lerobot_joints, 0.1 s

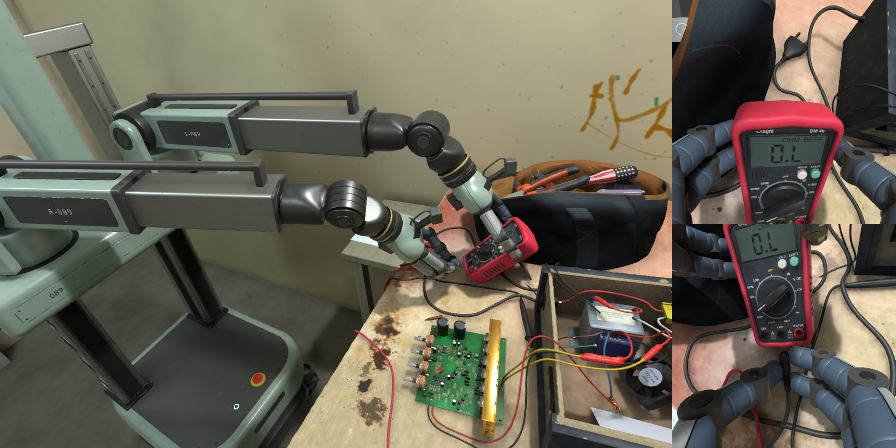R joints -23 84 225 23 -45 77, 754 210 806, 47 51 -72, 51 -82 -25, 2, tips 0 -8 144, 12 11 147, -12 9 146. L joints 7 89 244 -1 -54 106, 848 274 833, 57 9 -82, 35 -93 14, 70, tips 0 45 145, 12 -43 146, -12 -41 147. Torso joints 537. Camera 933 -313 1288, -52 64 -56, 83 53 -17
{"right_j1.pos": -23.5, "right_j2.pos": 84.3, "right_j3.pos": 225.1, "right_j4.pos": 23.1, "right_j5.pos": -45.4, "right_j6.pos": 76.9, "right_grip.pos": 1, "right_thumb_x.pos": 0.0, "right_thumb_y.pos": -8.4, "right_thumb_z.pos": 144.3, "right_index_x.pos": 11.5, "right_index_y.pos": 11.2, "right_index_z.pos": 146.6, "right_middle_x.pos": -11.5, "right_middle_y.pos": 9.3, "right_middle_z.pos": 146.1, "left_j1.pos": 7.0, "left_j2.pos": 88.8, "left_j3.pos": 243.6, "left_j4.pos": -1.4, "left_j5.pos": -53.6, "left_j6.pos": 106.5, "left_grip.pos": 55, "left_thumb_x.pos": 0.0, "left_thumb_y.pos": 45.0, "left_thumb_z.pos": 145.2, "left_index_x.pos": 11.5, "left_index_y.pos": -42.7, "left_index_z.pos": 146.5, "left_middle_x.pos": -11.5, "left_middle_y.pos": -41.3, "left_middle_z.pos": 146.7, "t1.pos": 537.2}

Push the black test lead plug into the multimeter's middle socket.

{"right_j1.pos": -22.2, "right_j2.pos": 82.8, "right_j3.pos": 221.3, "right_j4.pos": 33.1, "right_j5.pos": -42.3, "right_j6.pos": 57.6, "right_grip.pos": 0, "right_thumb_x.pos": 0.0, "right_thumb_y.pos": 6.9, "right_thumb_z.pos": 136.9, "right_index_x.pos": 11.5, "right_index_y.pos": -2.3, "right_index_z.pos": 141.1, "right_middle_x.pos": -11.5, "right_middle_y.pos": -3.0, "right_middle_z.pos": 140.8, "left_j1.pos": 7.1, "left_j2.pos": 88.8, "left_j3.pos": 243.4, "left_j4.pos": -1.2, "left_j5.pos": -53.6, "left_j6.pos": 106.3, "left_grip.pos": 44, "left_thumb_x.pos": 0.0, "left_thumb_y.pos": 17.0, "left_thumb_z.pos": 139.5, "left_index_x.pos": 11.5, "left_index_y.pos": -19.6, "left_index_z.pos": 142.5, "left_middle_x.pos": -11.5, "left_middle_y.pos": -18.2, "left_middle_z.pos": 142.7, "t1.pos": 537.2}
